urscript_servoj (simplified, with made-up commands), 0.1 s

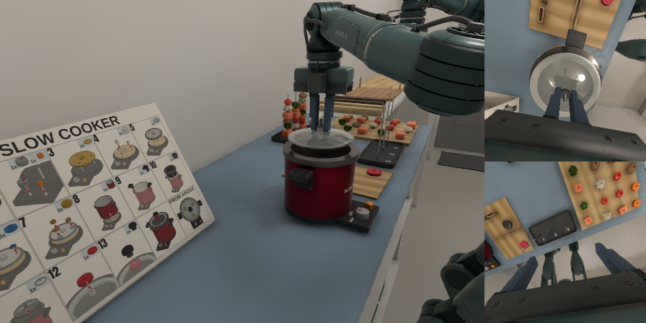R joints 111 34 -87 102 -70 100 -109, 415 -113 286, 0 0 -100, 0 -100 0, 110. L joints 93 73 -79 106 95 -103 -46, 410 376 208, -1 0 -100, -98 -17 1, 17. Torso joints 414. Base. Camera 73 949 399, 66 -64 -38, -71 -70 -4
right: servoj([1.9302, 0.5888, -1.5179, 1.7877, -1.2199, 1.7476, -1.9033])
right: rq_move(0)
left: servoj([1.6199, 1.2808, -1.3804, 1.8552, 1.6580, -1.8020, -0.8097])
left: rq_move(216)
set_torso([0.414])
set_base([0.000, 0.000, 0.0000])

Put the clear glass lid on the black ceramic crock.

left: servoj([1.6154, 1.2845, -1.3810, 1.8612, 1.6532, -1.7941, -0.8082])
left: rq_move(255)
